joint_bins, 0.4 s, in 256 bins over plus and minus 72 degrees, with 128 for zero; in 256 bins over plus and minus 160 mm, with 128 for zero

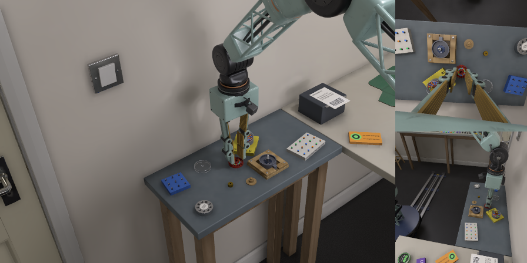R joints 5 59 77 0 44 0, 964 -77 42, 0 0 -100, 8 100 0, 29. Torso joints 161. Camera 70 636 990, 67 -43 -60, -58 -81 -7

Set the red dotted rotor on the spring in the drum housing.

128 128 128 128 128 128 42 128
